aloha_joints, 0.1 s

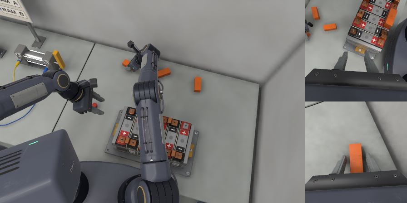R joints -15 84 -35 37 53 54 98, 720 -8 20, 23 49 -84, 91 -42 0, 52. L joints -34 11 -17 119 16 44 104, 364 49 243, 7 -49 -87, -99 -14 0, 45. Torso joints 579. Base. Camera -4 -156 1099, 43 1 -90, 10 -99 4
[-0.591, 0.187, -0.300, 2.085, 0.275, 0.772, 1.812, 0.41, -0.267, 1.470, -0.608, 0.654, 0.933, 0.940, 1.709, 0.47, 0.579, 0.000, 0.000, 0.000]

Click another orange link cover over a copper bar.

[-0.591, 0.187, -0.300, 2.085, 0.275, 0.772, 1.812, 0.41, -0.266, 1.470, -0.605, 0.657, 0.935, 0.936, 1.704, 0.13, 0.579, 0.000, 0.000, 0.001]
